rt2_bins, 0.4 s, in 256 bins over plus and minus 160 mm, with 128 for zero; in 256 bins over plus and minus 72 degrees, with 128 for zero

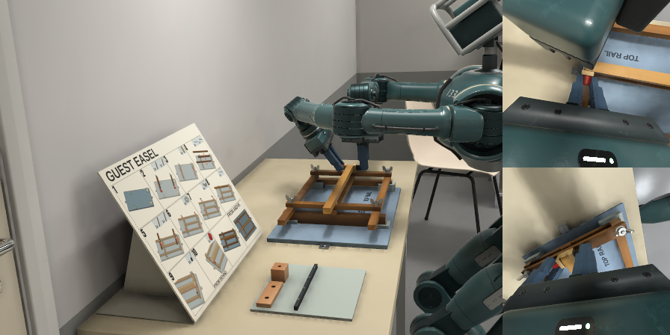R 358 4 863, -4 0 -100, -97 24 4, 0. L 429 6 863, -55 -15 -82, 0 98 -18, 14. Base. Camera 150 1702 1323, 30 -92 -26, -95 -29 -6

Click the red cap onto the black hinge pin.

0 120 128 130 128 128 128 254 134 128 130 128 128 128 254 128 128 128
